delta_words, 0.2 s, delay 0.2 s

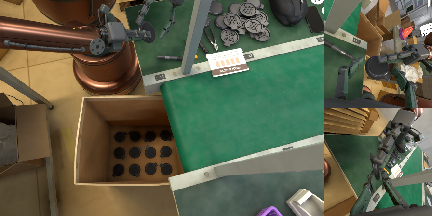R -56 695 524, 69 57 44, 68 -72 -13, 12. L -30 688 556, -53 56 -64, -73 -68 1, 103. Camera 1593, 2 95 32, 100 -2 0

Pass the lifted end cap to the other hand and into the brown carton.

R left 20 up 11 near 18 tipaway 2 cw 4 tipleft 1 close 12 L right 29 up 42 away 34 tipaway 0
